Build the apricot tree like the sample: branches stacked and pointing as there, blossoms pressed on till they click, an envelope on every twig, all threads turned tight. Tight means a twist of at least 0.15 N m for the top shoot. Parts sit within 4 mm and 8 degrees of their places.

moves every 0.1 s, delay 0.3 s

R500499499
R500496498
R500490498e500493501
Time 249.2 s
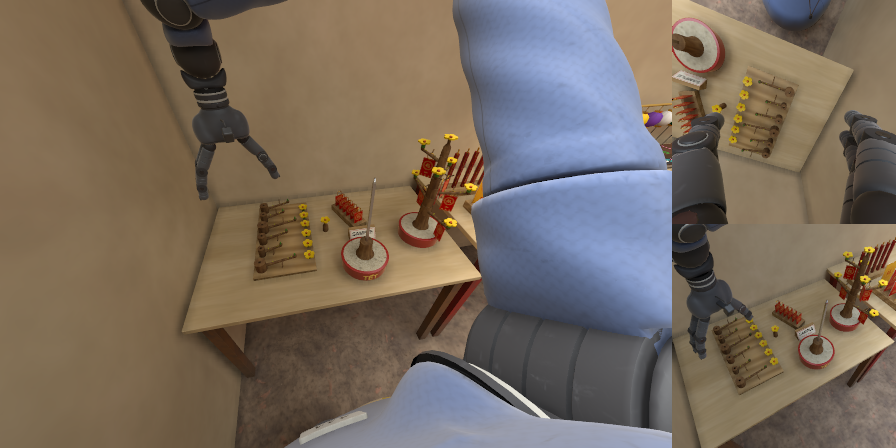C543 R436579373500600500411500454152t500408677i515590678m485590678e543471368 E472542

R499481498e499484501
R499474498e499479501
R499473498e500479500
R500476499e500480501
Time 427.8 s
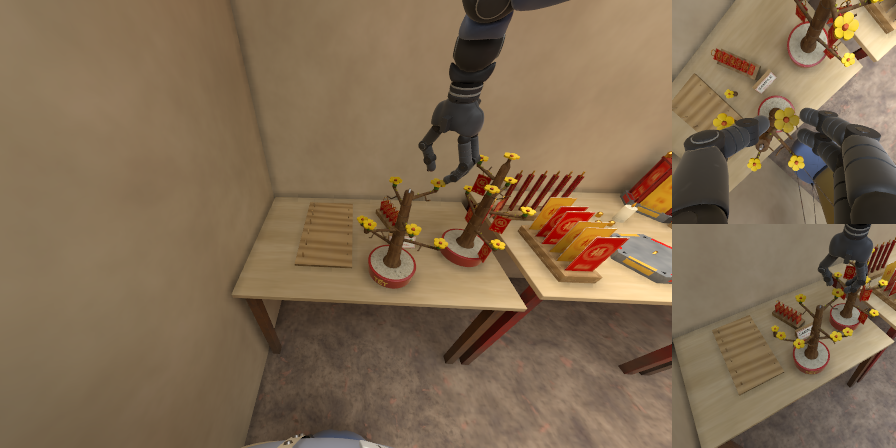C541 R569574384510599513561503421038t500469676i515530678m485529678e635464297 E503541

B457484478
B449482474
B443480471
B442479470
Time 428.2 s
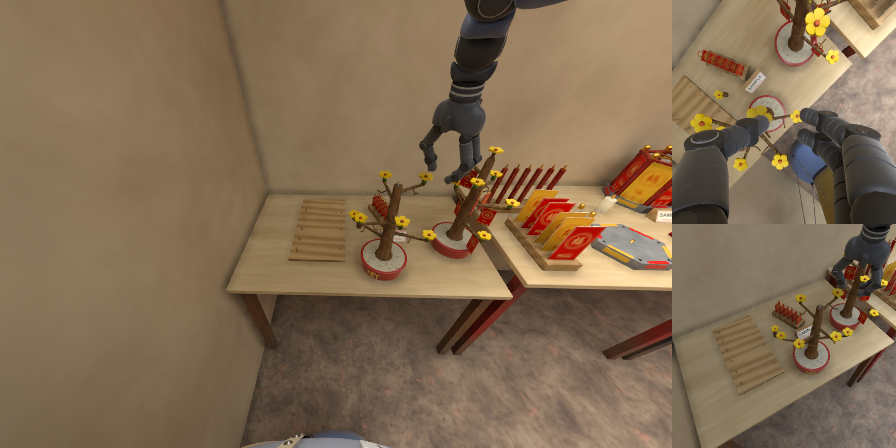C541 R569573382511599513561503421038t500469676i515530678m485529678e636464295 E503541

B444480471
B448482473
B456484477
B468488483
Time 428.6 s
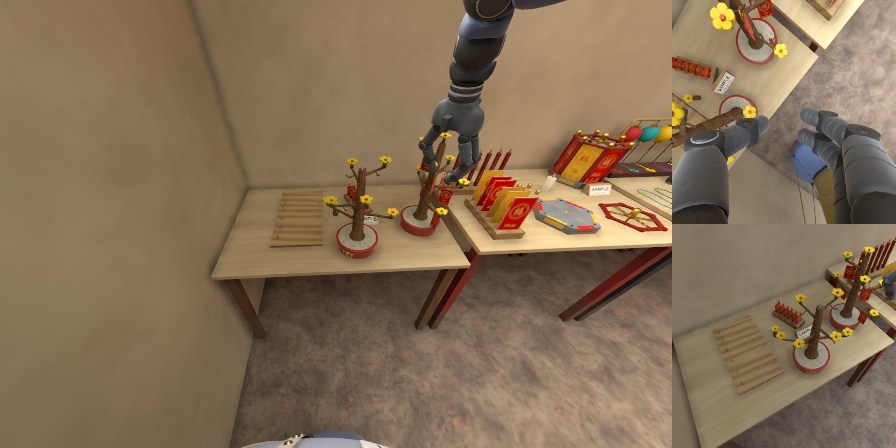C541 R569574384510599513561504421038t500469676i515530678m485529678e634464298 E503541

B482493490
hold
hold
hold
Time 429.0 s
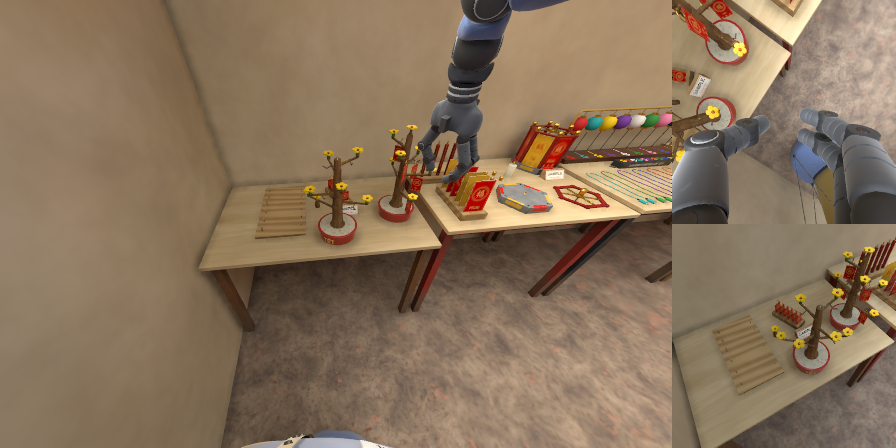C541 R568574385510599513562504421038t500469676i515530678m485530678e633465300 E503541

hold
hold
hold
hold
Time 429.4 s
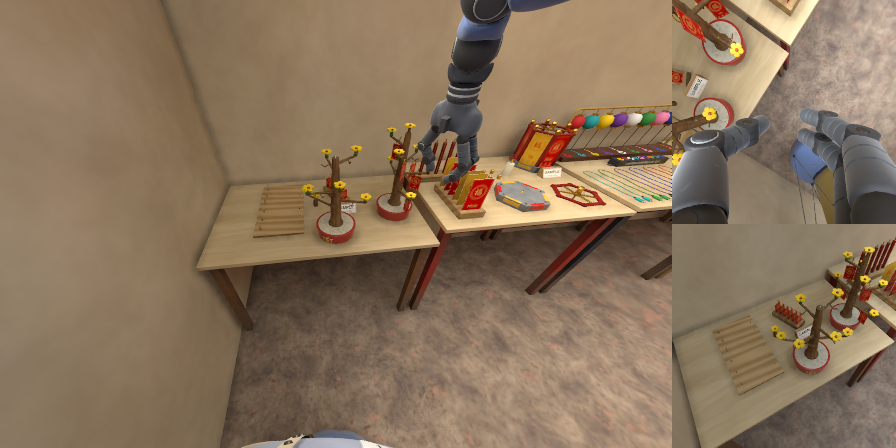C541 R569574384511599512561503421038t500469676i515530678m485530678e635464297 E503541

hold
R489514517502494502500t500491500i500508500m500508500
R480528534505488504500t500483500i500517500m500517500
R475537543506485504500t500482500i500518500m500518500e498525531
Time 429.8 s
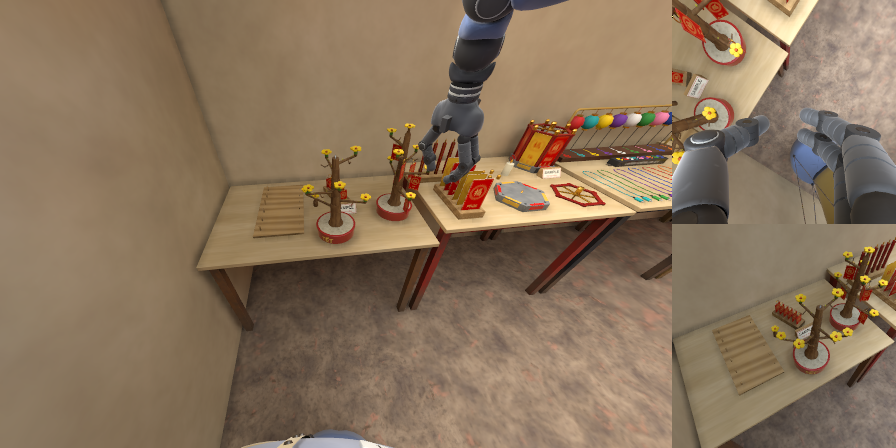C541 R569574384511599513561504421038t500469676i515530678m485530678e635464297 E503541

R474536543506485504500m500513500e497524530
R474535542507486505500e497526529
R474535541508486505500
R475535541509485504500
